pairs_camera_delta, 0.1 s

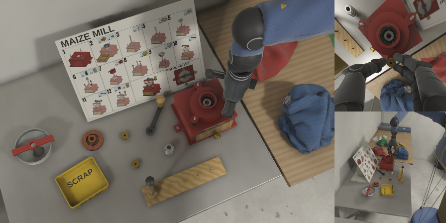R 185 -27 1177, 1 40 92, 29 -88 38, 15, tips 0 -20 176, 15 17 177, -15 18 177. Base. Camera 1213, -1 -40 -92

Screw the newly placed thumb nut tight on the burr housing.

position x=+0 y=-1 z=+0 rotation rx=+0.2 ry=+9.2 rz=+21.4 grip=-15 thumb thumb_x=+0 thumb_y=+10 thumb_z=-4 index index_x=+0 index_y=-4 index_z=-1 middle middle_x=+0 middle_y=-6 middle_z=-2 | base forward=+0 left=+0 turn_left=+0.0
